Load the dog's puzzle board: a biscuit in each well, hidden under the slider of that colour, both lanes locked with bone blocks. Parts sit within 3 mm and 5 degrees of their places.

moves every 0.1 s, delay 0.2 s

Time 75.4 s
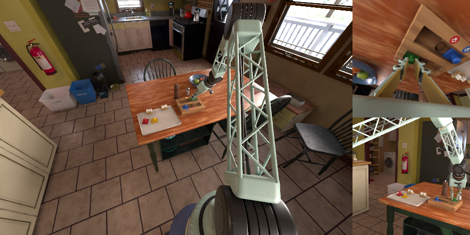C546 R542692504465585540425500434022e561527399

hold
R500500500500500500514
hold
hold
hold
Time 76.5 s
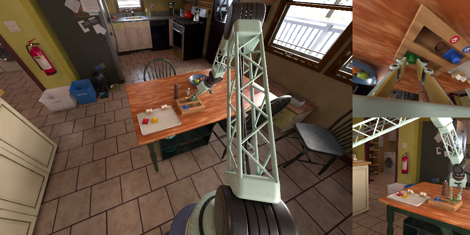C546 R542692504465585540425500434036e561527399

R493480496
R485480491499499500500
R471484482
R459491475499498500500
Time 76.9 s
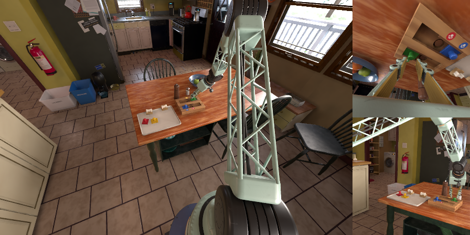C546 R540686503465584540425500434036e560524397

R451497471500496499500
R451499469500495500500
R451500469499495500500
R451500469498495500500
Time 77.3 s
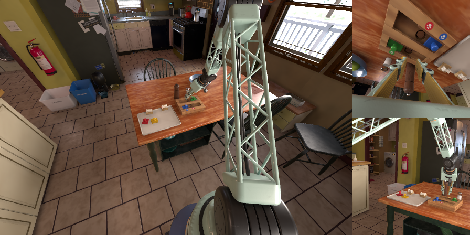C546 R524683493464585539427501432036e551515393

R449500470499494500500
R450500470499494501500
R451501469499495501500
R451501469499495501500
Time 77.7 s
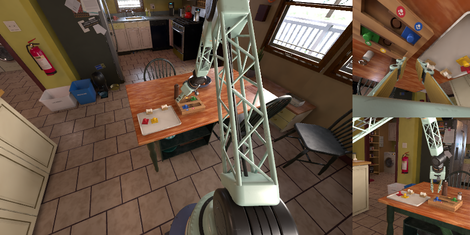C546 R503682481462585537432501427036e538510390

R450500469499494501500
R450500470498494501500
R451500470499495500500
R451501469499495500500
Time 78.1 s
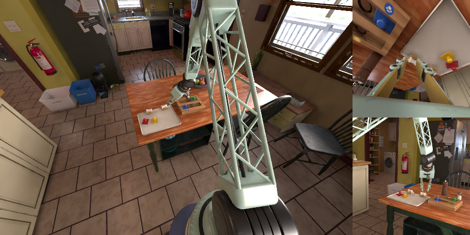C546 R483683469460585534437501423036e525506387

R451501469499495501500
R451500470499494501500
R450500470499494501500
R450500470499495500500
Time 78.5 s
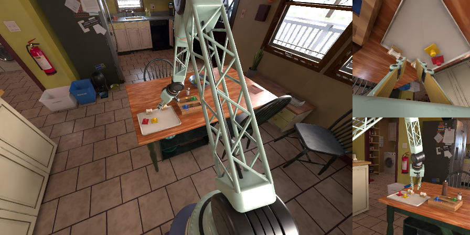C546 R462683456458585531442501419036e511504382

R451503470499495500500
R453505471499496501500
R461513475500497501500
R470519481500498501500
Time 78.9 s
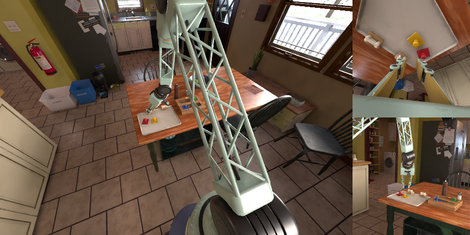C546 R442683444457586527447501415036e497502377

R483519489
R493515496
R499508499
hold
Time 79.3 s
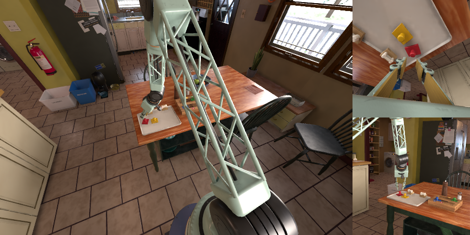C546 R431690438456586527449501414036e486507376

hold
hold
hold
hold
hold
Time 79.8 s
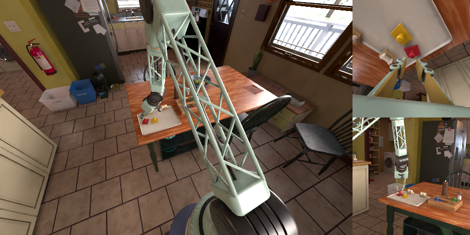C546 R431691438455586526449500414036e485508377

R500504500
R500509500
R500514500
R500516500
R500513500
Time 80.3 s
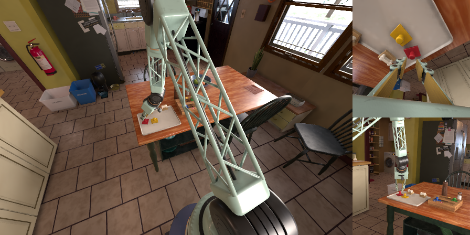C546 R431693438455586526449500414036e485510378

R500509500
R500504499
hold
hold
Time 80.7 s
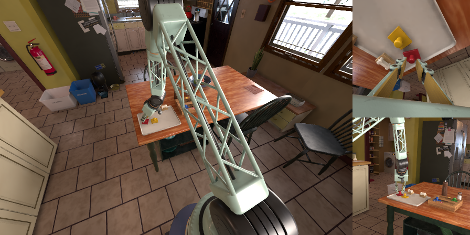C546 R431698438455585526449500414036e484514381

hold
R500501500500500500484
hold
hold
hold
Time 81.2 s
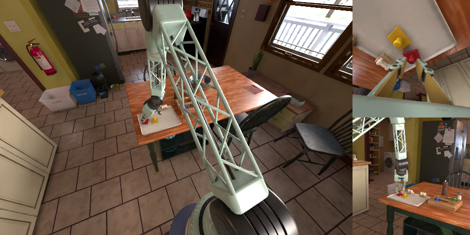C546 R431699438455585527449500414036e484514381

hold
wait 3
R500493500
R501484500
R504471501
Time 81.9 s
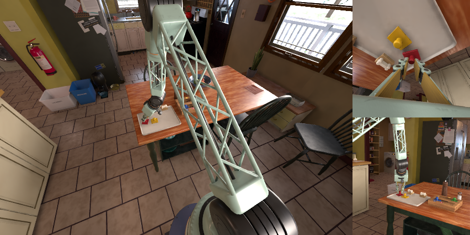C546 R431699437455585526449500414022e484515381

R508463503499502500500
R516462507499505500500
R526467512500508500500
R537479516500511500500
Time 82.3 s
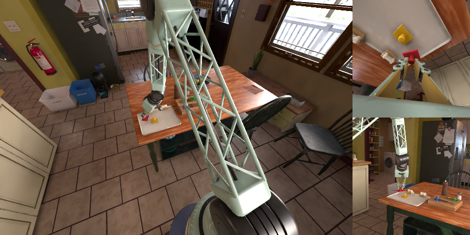C546 R433686438456585527448500415022e487506376

R545488518500514500500
R551495521500516500500
R554499522500517500500
R555500522500517499500
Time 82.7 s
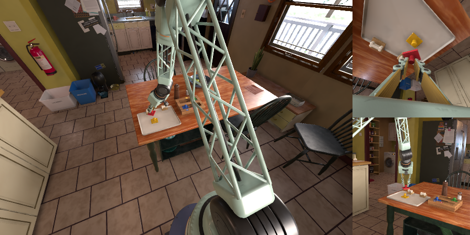C546 R449678445461585534434500425022e496498373

R555501523500518499500
R555500523500518498500
R556500524500518498500
R555499524501518498500
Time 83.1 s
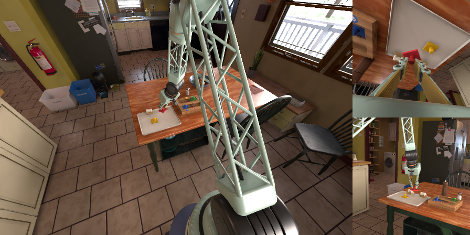C546 R471678453469585542418498443022e507497376

R556499524501518499500
R555499524501518499500
R556499524501518498500
R555500523500519498500
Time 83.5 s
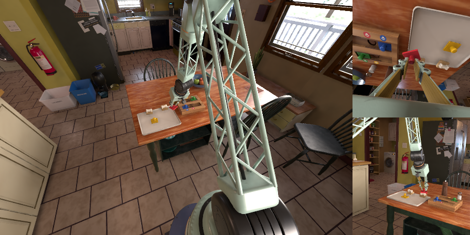C546 R495678463480585548407498464022e517497378

R555500523500519498500
R556500524501518498500
R556500523501518498500
R555502523501517499500
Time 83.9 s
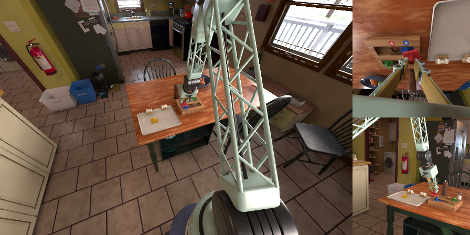C546 R517678472493586551401499489022e527498380

R553505521501515499500
R546511519501511498500
R537517515501507498500
R522519509
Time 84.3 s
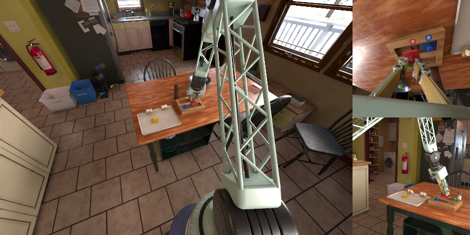C546 R540679480504586551401499511022e536501383

R510516504
R501510501501501499500
R499506500
R500502500
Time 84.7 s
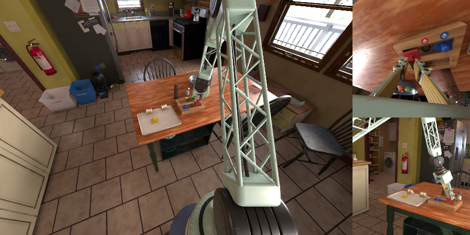C546 R548686484507586551401499514022e541507388

hold
hold
hold
hold
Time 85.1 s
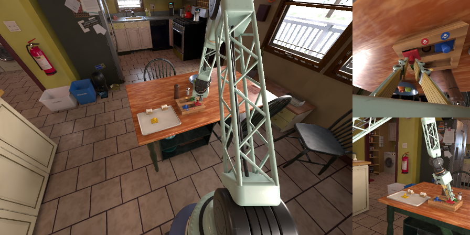C546 R548687484508586551401500515022e541508389

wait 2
R501503500
R501507500
R501510500
R500510500
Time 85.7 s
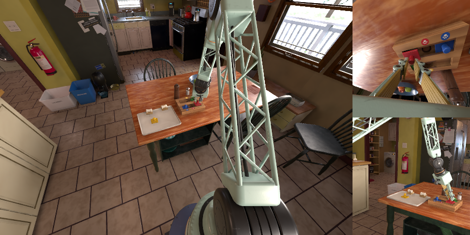C546 R548688484508586551401500515022e541509389

R500509500
R500508500
R500505500
hold
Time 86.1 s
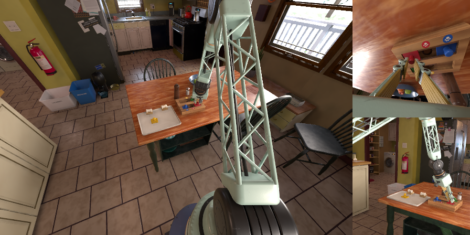C546 R548692484508586551401500515022e541512391

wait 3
R497501499
R493500497
R485500495
R478500493
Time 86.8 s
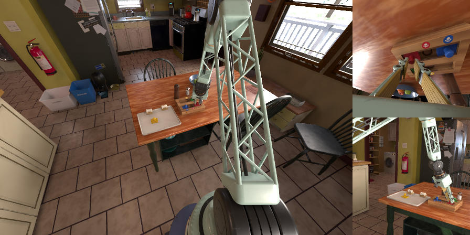C546 R548692484508585551401500515022e541513392

R474500492
R474500491
R480500493
R487500496
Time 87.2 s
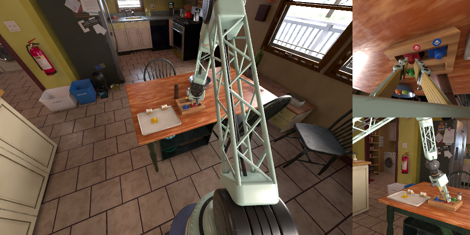C546 R540692481508585552401500515022e535512391

R495500499
hold
R500500500
hold
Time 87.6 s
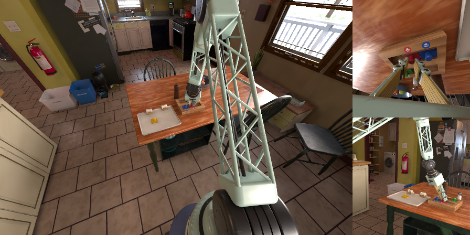C546 R534692479508585551401500515022e530511391

hold
hold
R500500500500500500514
hold
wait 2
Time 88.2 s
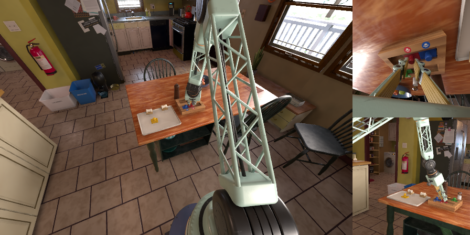C546 R534692479508585551401500515022e530511391

hold
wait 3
R500493500
R499486500
R494480496
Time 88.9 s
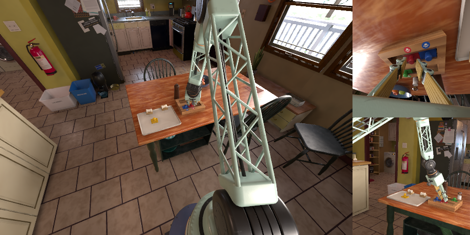C546 R534692479508585551401500515036e530511391

R485481492500499500500
R471484486500498500500
R458490480500497500500
R450496476501495499500
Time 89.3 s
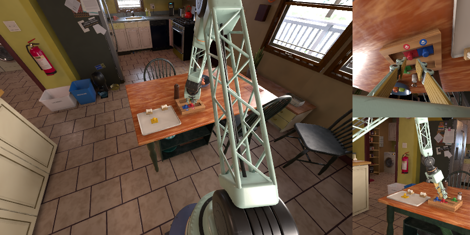C546 R532687478508585551401500515036e528505386

R448499474501494500500
R448500474501494500500
R448500475500494500500
R447500474500493501500
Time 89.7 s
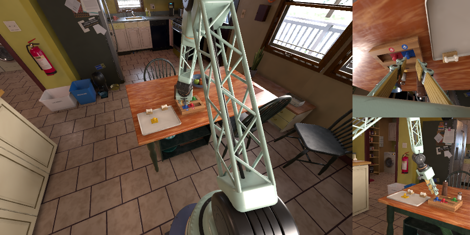C546 R512683469505584553400500509036e516501382

R448500476501493501500
R448501475501493501500
R447500475500493501500
R448500474500493501500
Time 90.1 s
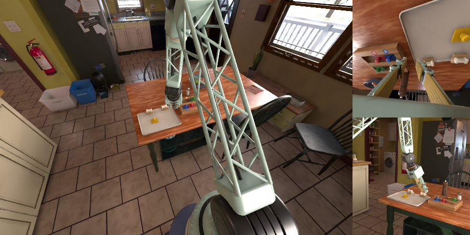C546 R490683458501584555400501500036e501500377

R448500475500493501500
R448502476501494501500
R451506476500494501500
R459513480500495501500
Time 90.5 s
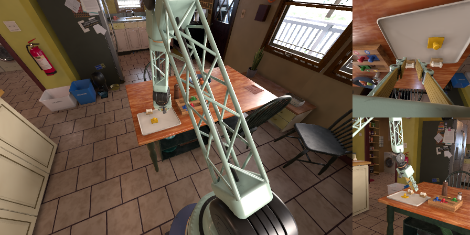C546 R469683448496583556400501491036e487499370

R470518485
R483519492
R493515497500499501500
R498508500
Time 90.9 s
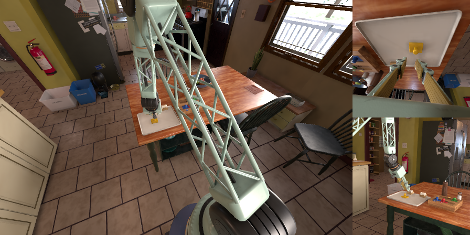C546 R452687440493582556401501486036e473503367

hold
R500500500
hold
hold
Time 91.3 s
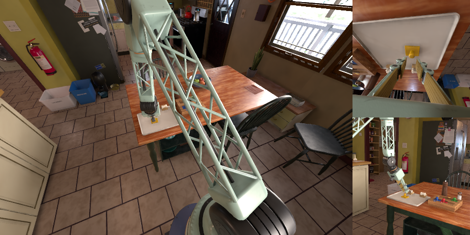C546 R450692439492582556401500485036e471507368

hold
hold
R501504500
R501509500
R501514501
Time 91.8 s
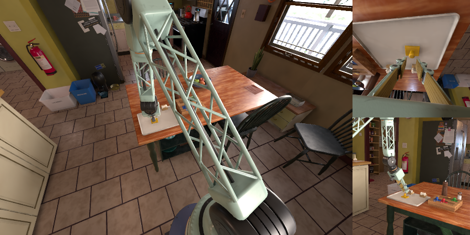C546 R450691439491582556401500485036e471507369

R500515501
R500513500
R500509500
R500504500
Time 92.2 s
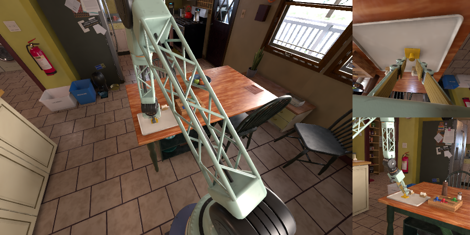C546 R450696439491582556401500485036e470511371

hold
hold
hold
R500500500500500500484
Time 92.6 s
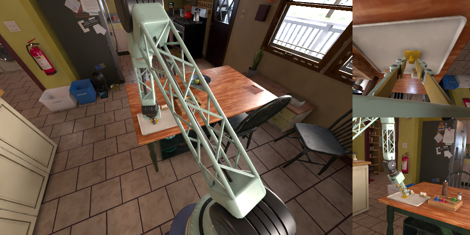C546 R450699439491582556401500485036e469513373

hold
hold
hold
hold
hold
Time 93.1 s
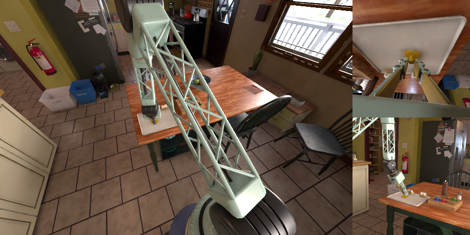C546 R450699439491582556401500485022e469513372

R500493500
R500485500
R502472502
R506465505
R513463511
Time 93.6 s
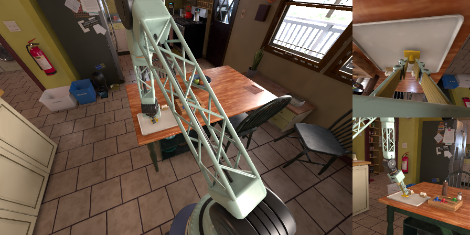C546 R450695439491582556401500485022e470511371

R519468516499499500500
R525478523
R530486527
R536494533
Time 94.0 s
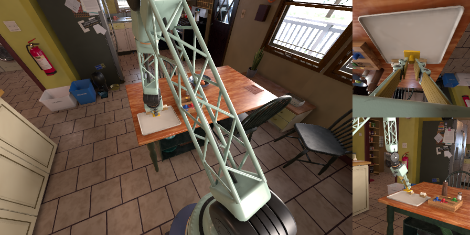C546 R456681444491583556401500484022e479499366

R541498537501499500500
R544500539
R544500539
R544500539
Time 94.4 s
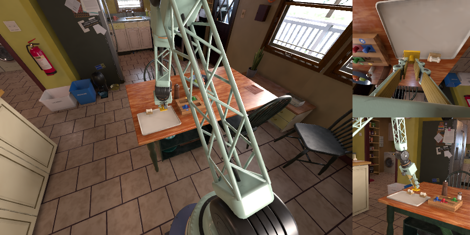C546 R471678458490583555401500483022e492497371

R544499539501500500500
R544500540501499500500
R544500539
R544502538
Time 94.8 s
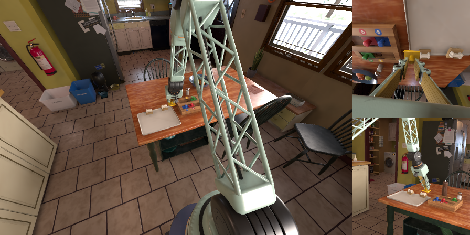C546 R490678474490583555402499482022e508500379

R542504537
R535510531
R527516524501500500500
R515517515
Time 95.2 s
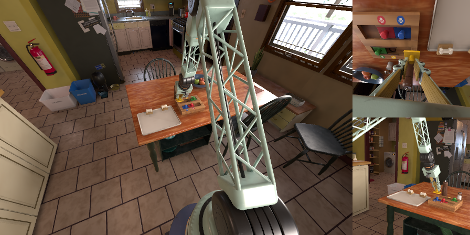C546 R507679489489583555402499481022e522505386

R507514507
R501509501
R500505500
hold
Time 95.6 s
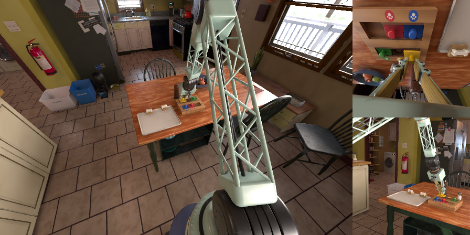C546 R514686495489583555402499481022e528512391

hold
hold
hold
hold
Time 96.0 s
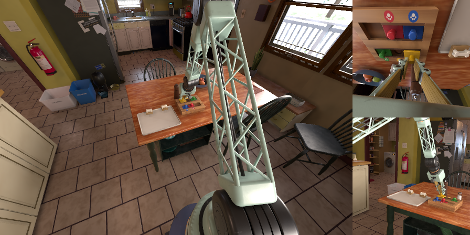C546 R514687495489582556402500481022e528513392

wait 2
R499503500
R499505500
R499507500500499500500
R500507500
R500508500
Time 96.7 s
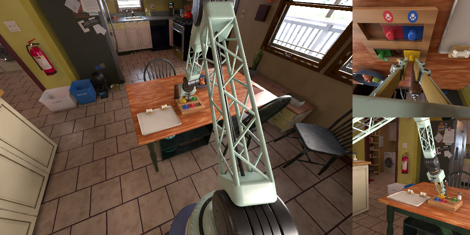C546 R513688494489582555402500481022e527514392

R500508500
R500506500
R500505500
R500503500
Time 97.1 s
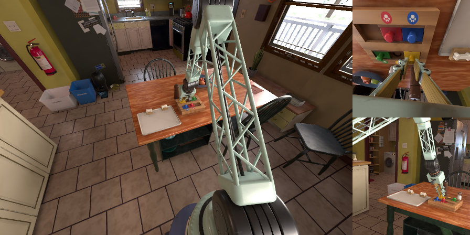C546 R513691495489582555402500480022e528516394

hold
R500501500
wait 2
R504501501
R508500503
